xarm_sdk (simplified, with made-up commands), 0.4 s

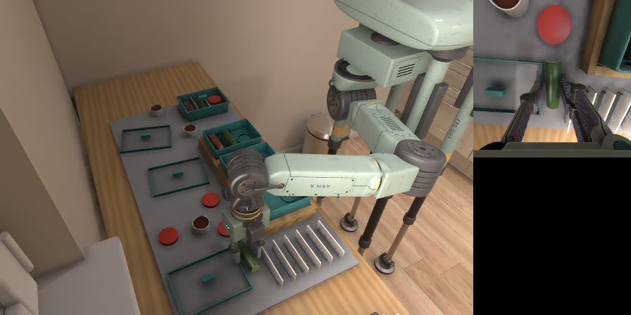R 699 257 36, 0 0 -100, -100 -8 0, 33. Base. Camera 897 640 715, -31 -67 -67, -90 43 0
arm.set_servo_cartesian([698.5, 256.9, 36.3, -180.0, 0.1, -85.3])
arm.set_gripper_position(232)
base.move(0.0, 0.0, 0.0)

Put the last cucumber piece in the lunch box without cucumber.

arm.set_servo_cartesian([698.6, 257.1, 36.3, -180.0, 0.1, -85.3])
arm.set_gripper_position(161)
